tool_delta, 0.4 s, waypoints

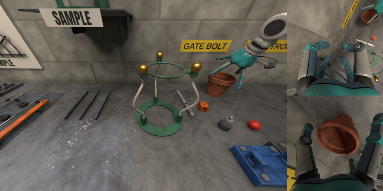R 408 201 450, -5 90 42, -99 0 -13, 126, tips 0 -73 123, 96 0 108, 0 72 123, -94 0 111. L 63 -147 454, 34 76 55, 90 -10 -42, 44, tips 0 28 123, 28 0 123, 0 -29 123, -28 0 123. Base. Head 3 37. Camera 330, 0 60 80, 100 0 0

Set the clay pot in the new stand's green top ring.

R508500523t500500500i499500500m500500500r497500497 L501500500500500500501t500500500i500500500m500500500r500500500 B500500500
